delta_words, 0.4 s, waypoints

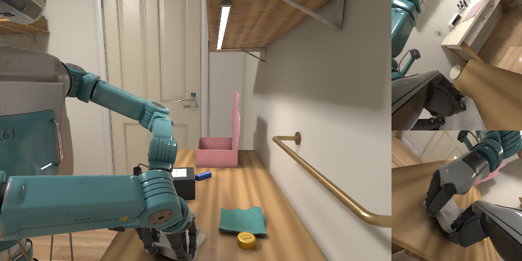R -22 360 454, 15 99 3, 25 -7 97, 2, tips 16 34 125, 22 51 126, 4 50 125. L -99 362 479, 14 99 -3, 25 0 97, 1, tips 14 -34 125, 22 -48 125, 4 -52 127. Base. Camera 378, 0 19 98, 100 0 0

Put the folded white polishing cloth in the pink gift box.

R right 1 up 13 away 3 tipaway 0 close 2t500514495i498491496m500497498 L right 1 up 15 away 5 tipaway 0 close 1t501486496i499506498m500507497
